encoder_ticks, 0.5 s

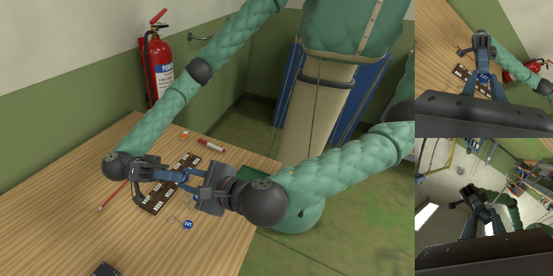R joints 37 33 -29 54 142 -94 -141, 867 -346 212, -4 98 18, -74 10 -67, 28. L joints 53 -5 -52 49 -76 65 -43, 868 -331 217, -23 -91 -35, -82 -1 58, 28. Torso joints 887. Camera 1191 -146 640, -72 -30 -62, -40 92 2
2467,2422,1723,2657,3668,982,441,28,2645,1996,1455,2609,1185,2789,1561,28,887

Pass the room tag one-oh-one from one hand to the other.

2466,2423,1723,2658,3668,982,442,25,2646,1998,1455,2610,1186,2792,1561,39,887
